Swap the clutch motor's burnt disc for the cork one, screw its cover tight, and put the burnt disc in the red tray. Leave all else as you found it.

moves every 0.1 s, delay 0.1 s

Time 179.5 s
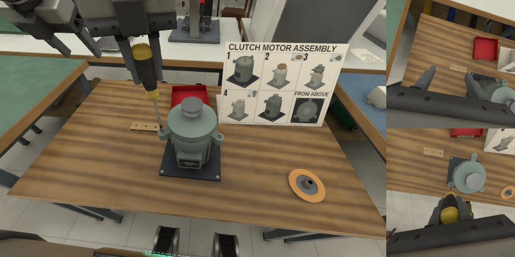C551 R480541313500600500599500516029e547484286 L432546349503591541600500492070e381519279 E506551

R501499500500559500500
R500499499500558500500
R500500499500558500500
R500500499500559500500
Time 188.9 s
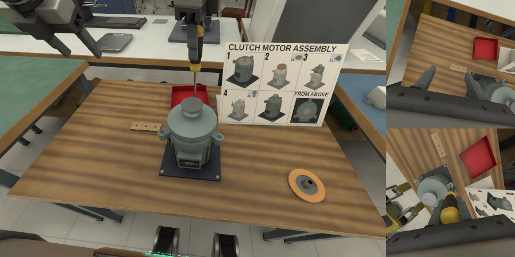C551 R502544343500600500507500600029e556500297 L432546349503591541600500492070e381519279 E506551

R501503501500439500500
R501503501500439500500
R501503501500439500500
R501503501500439500500
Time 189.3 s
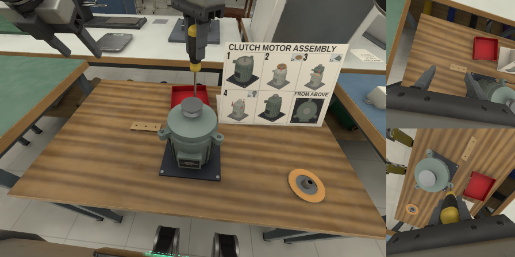C551 R502544343500600500435500576029e556502298 L432546349503591541600500492070e381519279 E506551

R500502501500443500500
R500498501500464500500
R500493500501490500500
R500493500501521500500e499491497
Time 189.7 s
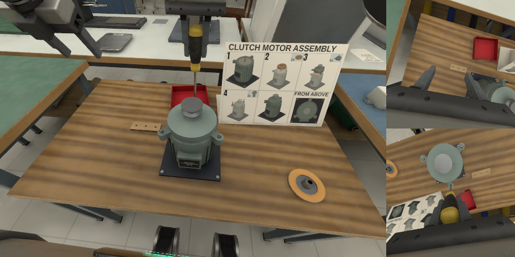C551 R502544343500600499401500511029e556504298 L432546349503591541600500492070e381519279 E506551

R500496500500545500500
R500499500500556500500
R500500500500558500500
R500500500500559500500
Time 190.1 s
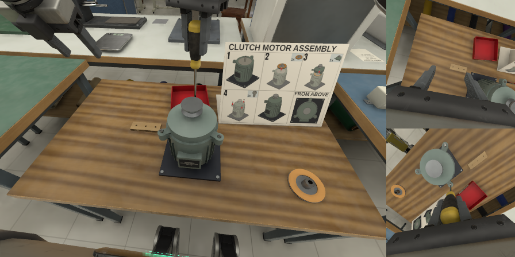C551 R502542343500600500427500569029e556501297 L432546349503591541600500492070e381519279 E506551

R500500501500559500500
R500499500500559500500
R500499500500559500500
R500500500500558500500e498491496
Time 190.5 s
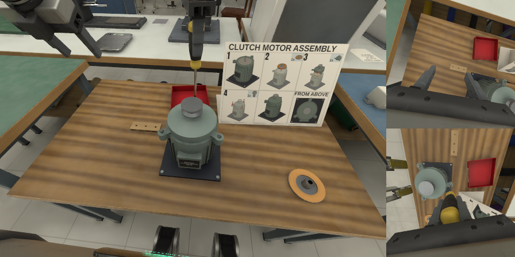C551 R502542343500600500506500600029e556499296 L432546349503591541600500492070e381519279 E506551

R500500500500558500500
R500499500500559500500
R500500500500559500500
R500500500500559500500
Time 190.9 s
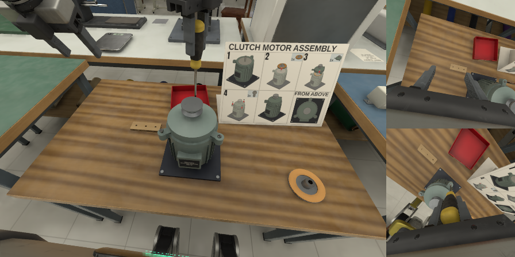C551 R502542343500600500580500559029e555496295 L432546349503591541600500492070e381519279 E506551

R500500500500558499500
R500499500500558500500
R500499500500559500500
R501500500500559500500
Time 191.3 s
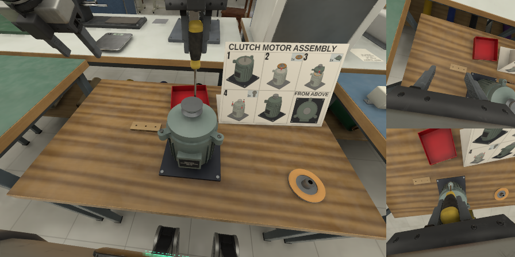C551 R502542343500600500597500477029e554493293 L432546349503591541600500492070e381519279 E506551

R500500500500559500500e495490494
R500500500500559500500
R500499500500559500500
R500500500500558500500
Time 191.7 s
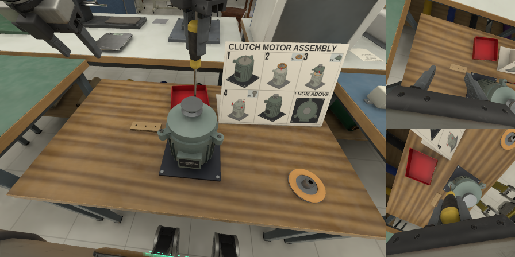C551 R502542343500600500554500416029e553490291 L432546349503591541600500492070e381519279 E506551

R500501500500554500500
R500505499499535500500
R500508499
R500507500500502500500
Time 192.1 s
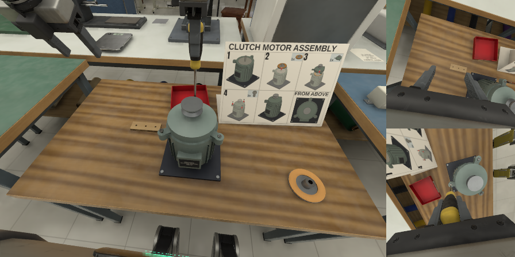C551 R502543343500600500484500401029e551488290 L432546349503591541600500492070e381518279 E506551

hold
hold
hold
R500503501500475500500
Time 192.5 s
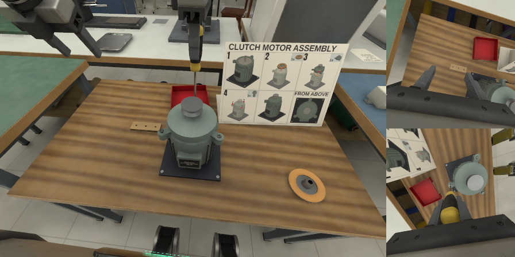C551 R502544343500600500482500402029e551488290 L432546349503591541600500492070e381519279 E506551

R500503501500450500500
R500503501500439500500
R501503501500439500500
R501503500500439500500
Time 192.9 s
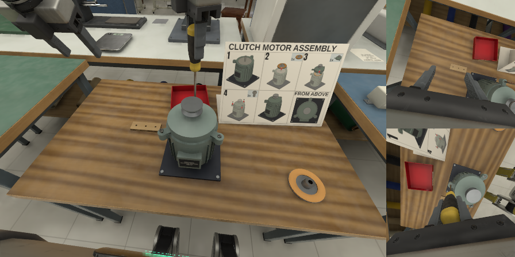C551 R502544343500600500558500418029e553491292 L432546349503591541600500492070e381519279 E506551

R500503500500439500500
R500503501500438500500e504506503
R501503501500438500500
R501503501500439500500
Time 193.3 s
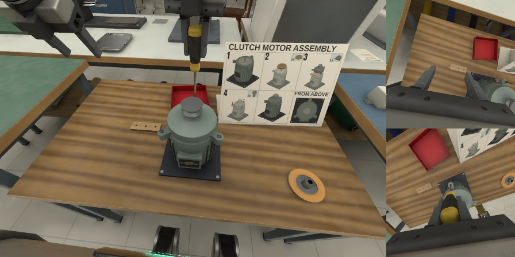C551 R502544343500600500600500494029e554494294 L432546349503591541600500492070e381519279 E506551

R500503501500439500500
R500503501500439500500
R501503500500439500500
R501503500500439500500
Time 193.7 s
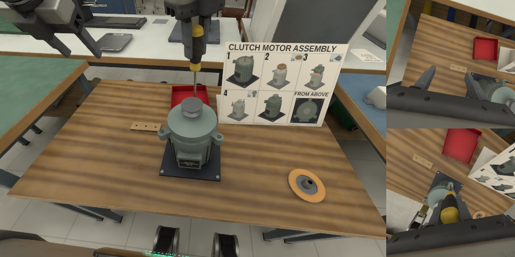C551 R502544343500600500575500566029e555497295 L432546349503591541600500492070e381519279 E506551

R501503501500438500500
R500503501500438500500
R500503501500439500500
R501503501500439500500
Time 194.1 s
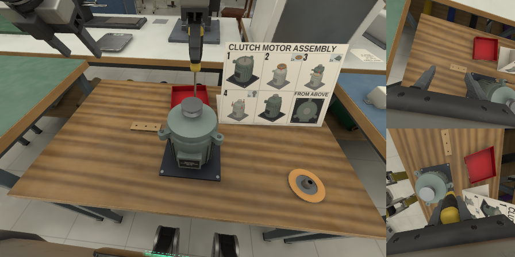C551 R502544343500600500484500599029e556501297 L432546349503591541600500492070e381519279 E506551

R501503501500439500500e502504501
R501503501500439500500
R500503500500438500500
R500503501500438500500
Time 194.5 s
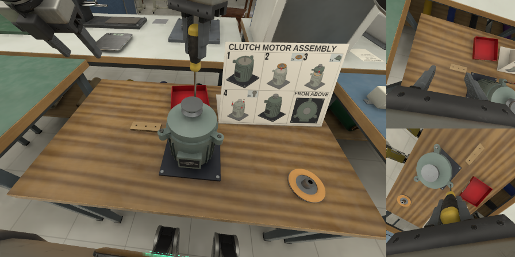C551 R502544343500600500413500550029e556502298 L432546349503591541600500492070e381519279 E506551

R501502501500443500500
R501498501500464500500
R501493500500490500500
R500493500500521500500
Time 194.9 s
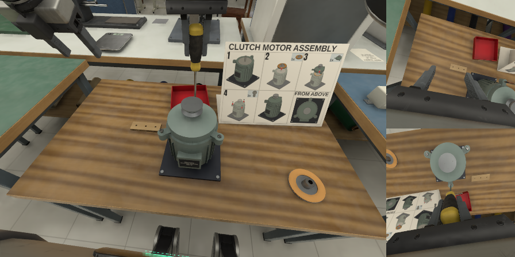C551 R502543343500600500400500500029e556503298 L432546349503591541600500492070e381519279 E506551

R499497500500545500500
R500500501500556500500
R500499500500559500500
R500499500500559500500e500492497
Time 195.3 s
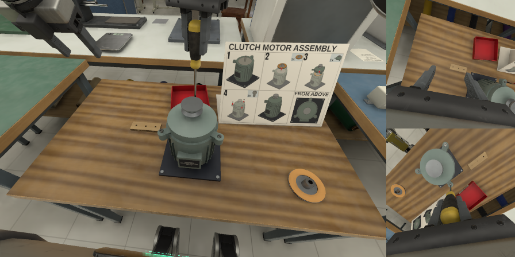C551 R502542343500600500427500569029e556502297 L432546349503591541600500492070e381518279 E506551

R500500500500559500500
R500500500500559500500
R500500500500558500500
R500499500500558500500
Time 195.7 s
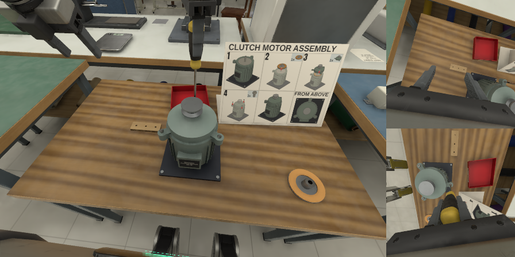C551 R502542343500600500495500600029e556500296 L432546349503591541600500492070e381519279 E506551

R500499500500559500500
R500500500500559499500
R500500500500559499500
R500500500500559500500e497491496
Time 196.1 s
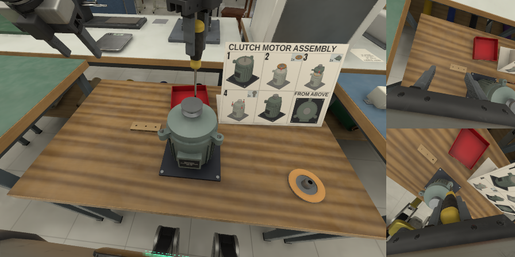C551 R502542343500600500580500560029e555497295 L432546349503591541600500492070e381519279 E506551

R500499500500558500500
R500499500500558500500
R500500501500559500500
R501500500500559500500
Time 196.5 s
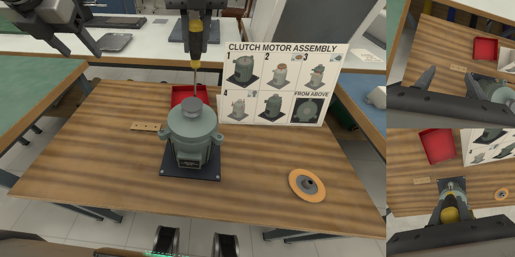C551 R502542343500600500599500488029e554494294 L432546349503591541600500492070e381519279 E506551

R501500500500559500500
R500499500500559500500
R500500499500558499500e494490494
R500500499500558499500
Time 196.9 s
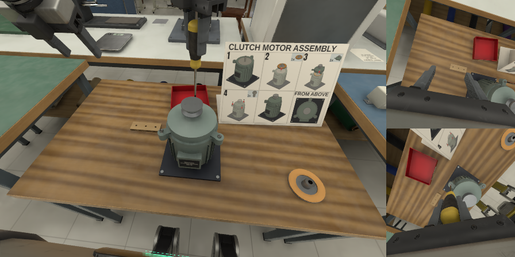C551 R502542343500600500545500411029e553490291 L432546349503591541600500492070e381519279 E506551

R500501499500555500500
R500504500500535501500
R500508500500513500500
R500507500
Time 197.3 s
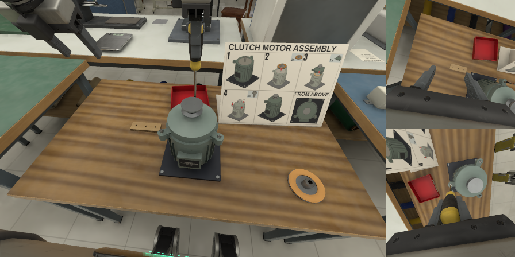C551 R502543343500600500494500400029e552488290 L432546349503591541600500492070e381519279 E506551

hold
hold
hold
R500503501500475500500
R500503501500451500500
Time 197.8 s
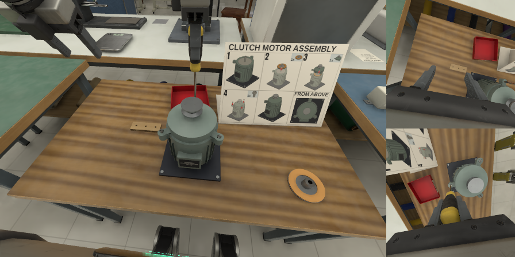C551 R502544343500600500497500400029e552489291 L432546349503591541600500492070e381519279 E506551

R501503501500441500500
R501503501500440500500
R500503501500439500500
R500503501500439500500
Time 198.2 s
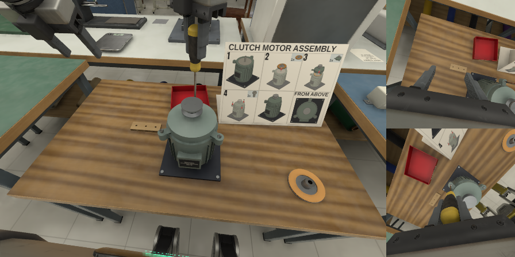C551 R502544343500600500581500441029e554493293 L432546349503591541600500492070e381519279 E506551

R500503501500440500500e503506503
R500503500500440500500
R500503500500439500500
R501503501500439500500
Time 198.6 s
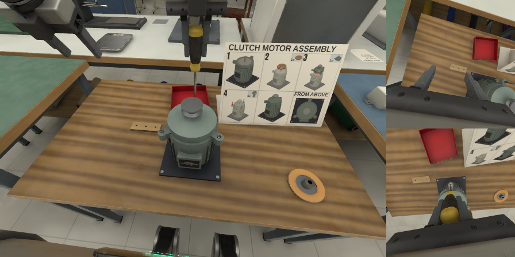C551 R502544343500600500599500514029e555495294 L432546349503591541600500492070e381519279 E506551

R501503501500440500500
R501503501500440500500
R500503500500440500500
R500503500500440500500
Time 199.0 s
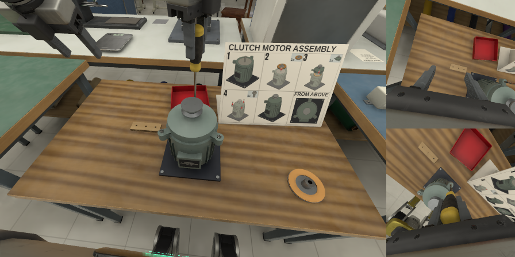C551 R502544343500600500543500590029e556499296 L432546349503591541600500492070e381519279 E506551

R500503500500439500500
R501503501500439500500
R501503501500439500500
R501503501500440500500
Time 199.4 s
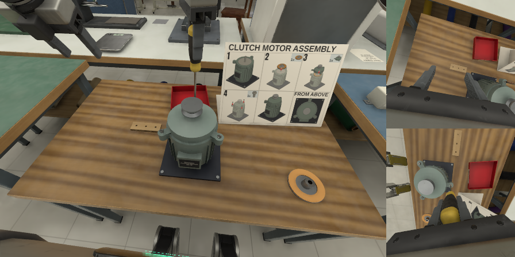C551 R502544343500600500468500595029e556501297 L432546349503591541600500492070e381519279 E506551

R500503501500440500500e501504501
R500503501500440500500
R500503500500440500500
R500502500500443500500
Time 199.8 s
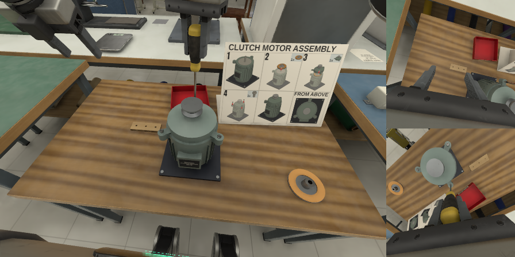C551 R502544343500600500403500525029e556503298 L432546349503591541600500492070e381519279 E506551

R501498500500463500500
R501493501500490500500
R500493501500522500500
R499496500500546500500
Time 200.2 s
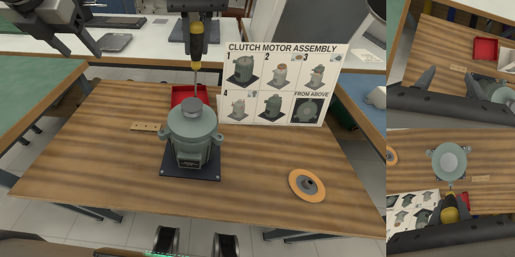C551 R502542343500600500400500508029e556503298 L432546349503591541600500492070e381519279 E506551

R500500500500556500500
R500500500500558500500
R500499500500558500500
R500499500500559500500e499492496
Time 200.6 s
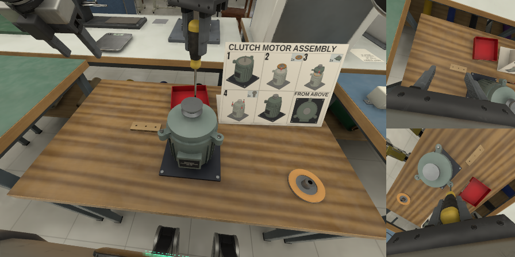C551 R502542343500600500440500580029e556502297 L432546349503591541600500492070e381519279 E506551

R500500500500559500500
R500500500500559500500
R500500500500558500500
R500500500500558500500
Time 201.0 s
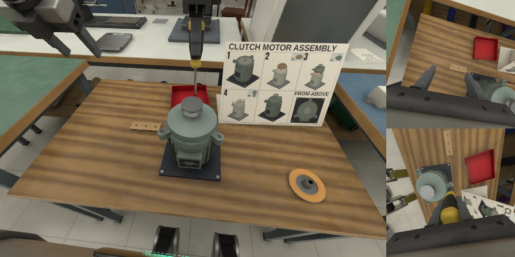C551 R502542343500600499513501599029e555499296 L432545349503591541600500492070e381518279 E506551

R499500500500559500500
R500500500500559500500
R500499500500559499500
R501499500500559499500e497490495
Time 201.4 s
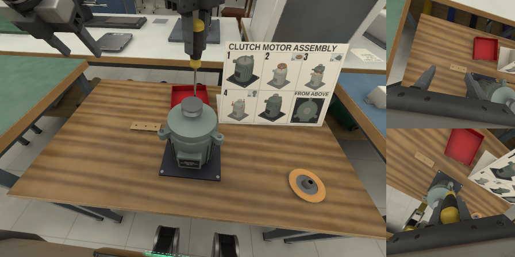C551 R502542343500600500584500554029e555497295 L432546349503591541600500492070e381518279 E506551

R500500500500558500500
R500500500500558500500
R500500500500559500500
R500499500500559500500
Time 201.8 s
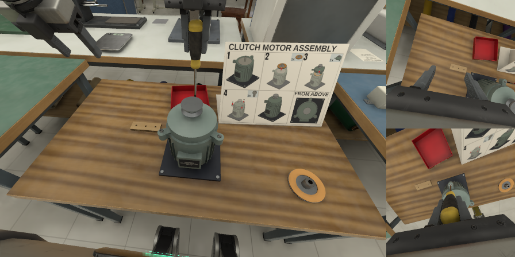C551 R502542343500600500592500460029e554493293 L432546349503591541600500492070e381519279 E506551

R500499500500559500500
R500500500500559500500
R500500499500558500500
R500501499500554500500e494490494
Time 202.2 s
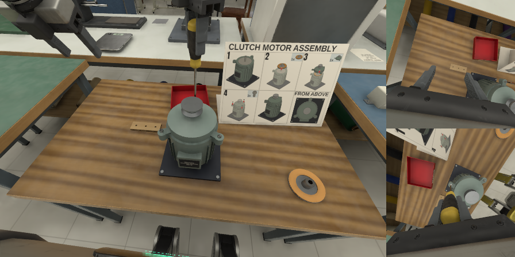C551 R502542343500600500529500404029e553490291 L432546349503591541600500492070e381519279 E506551

R500504500500535500500
R500508500500513500500
R501507500
hold
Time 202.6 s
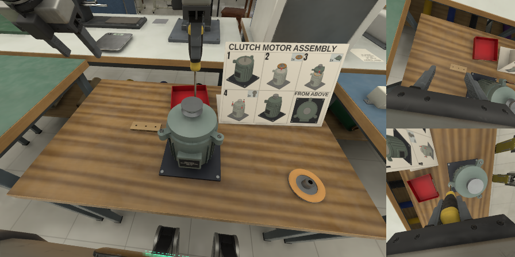C551 R502544343500600500498500400029e552488290 L432546349503591541600500492070e381519279 E506551

hold
hold
R500503501500476499500
R500503501500451499500
R501503501500441500500
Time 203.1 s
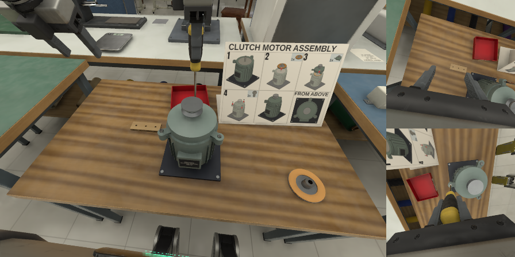C551 R502544343500600500521500402029e552490291 L432546349503591541600500492070e381519279 E506551

R501503501500441500500
R501503501500440500500
R500503501500440500500
R500503501500440500500
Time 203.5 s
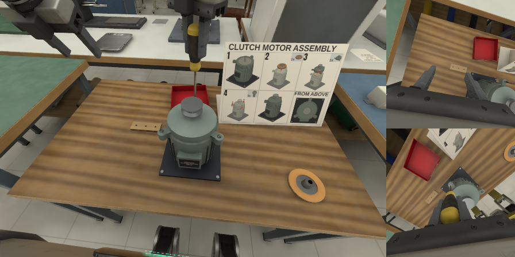C551 R502544343500600500588500453029e554494294 L432546349503591541600500492070e381519279 E506551

R500503500501440500500
R501503501501440500500
R501503501500440500500
R500503501500441500500e502505503
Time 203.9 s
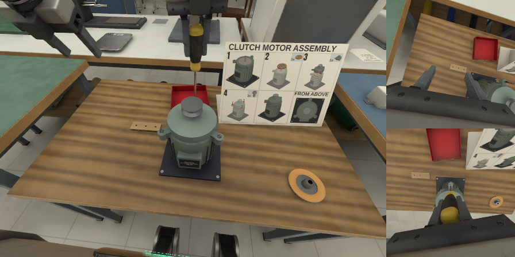C551 R502544343500600500596500527029e555496295 L432546349503591541600500492070e381519279 E506551

R500503501500441500500
R500503501500440500500
R500503501500440500500
R500503501500440501500
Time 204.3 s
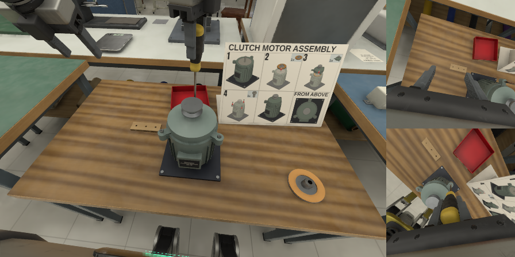C551 R502544343500600500542500591029e555499296 L432546349503591541600500492070e381519279 E506551

R501503501500440501500
R500503500500440501500
R500503500500440500500
R500503500500440500500
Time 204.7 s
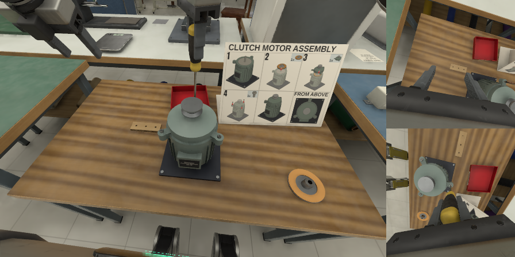C551 R502544343500600500448500585029e556502298 L432546349503591541600500492070e381519279 E506551

R500503501500440500500
R500503501500440500500
R500502501500444500500
R501498500500465500500
